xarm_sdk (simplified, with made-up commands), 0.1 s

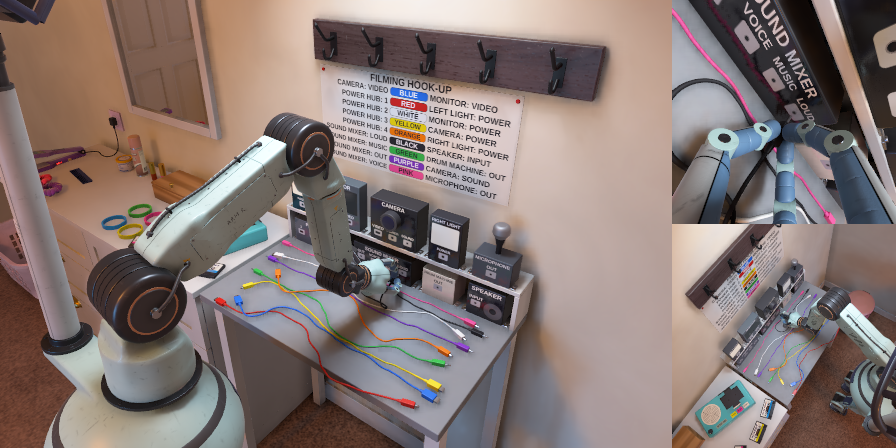R 628 -62 48, 86 -2 -51, 23 -87 43, 6, tips 0 -13 147, 6 3 144, -11 8 147. Base. Camera -289 -666 863, 65 56 -51, 64 -77 -4
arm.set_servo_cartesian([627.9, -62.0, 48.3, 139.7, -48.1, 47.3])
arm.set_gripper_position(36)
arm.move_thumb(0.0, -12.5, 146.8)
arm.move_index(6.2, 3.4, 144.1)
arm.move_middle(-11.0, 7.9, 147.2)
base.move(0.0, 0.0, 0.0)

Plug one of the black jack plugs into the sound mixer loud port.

arm.set_servo_cartesian([627.9, -62.0, 48.3, 139.7, -48.1, 47.2])
arm.set_gripper_position(0)
arm.move_thumb(1.0, -7.0, 144.4)
arm.move_index(6.9, 4.0, 144.6)
arm.move_middle(-7.4, 0.8, 144.4)
base.move(-0.1, 0.0, 0.0)
